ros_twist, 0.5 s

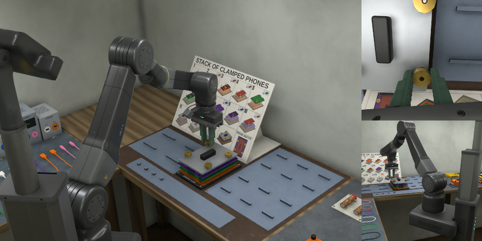R 597 -288 80, 0 0 -100, 56 83 0, 25. Camera -1004 -496 1038, 87 16 -47, 15 -99 -7

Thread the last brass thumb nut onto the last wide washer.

twist: {linear: {x: -0.001, y: -0.001, z: -0.009}, angular: {x: 0.00, y: 0.00, z: -0.42}}
gripper: {position: 0.016}
